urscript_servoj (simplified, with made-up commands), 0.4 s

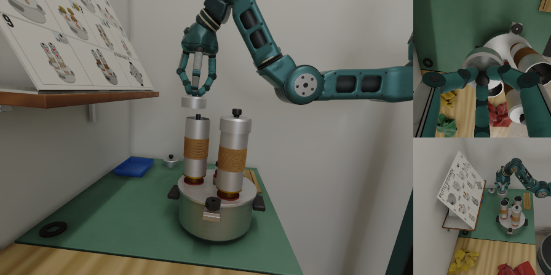R joints -4 77 69 -20 -105 -163, 674 2 335, 6 -1 -100, -90 43 -6, 14, tips 0 -15 152, 14 8 152, -14 8 152. Torso joints 576. Base. Camera 618 571 341, 3 -97 -22, -100 -5 7
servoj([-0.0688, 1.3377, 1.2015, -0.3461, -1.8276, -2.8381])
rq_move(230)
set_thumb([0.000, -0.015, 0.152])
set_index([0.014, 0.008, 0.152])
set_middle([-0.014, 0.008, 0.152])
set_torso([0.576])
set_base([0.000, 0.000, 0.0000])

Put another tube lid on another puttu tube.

servoj([-0.1755, 1.3263, 1.2620, -0.3632, -1.8902, -2.8442])
rq_move(255)
set_thumb([0.000, -0.007, 0.148])
set_index([0.000, 0.001, 0.145])
set_middle([-0.001, 0.001, 0.144])
set_base([0.000, 0.000, 0.0002])
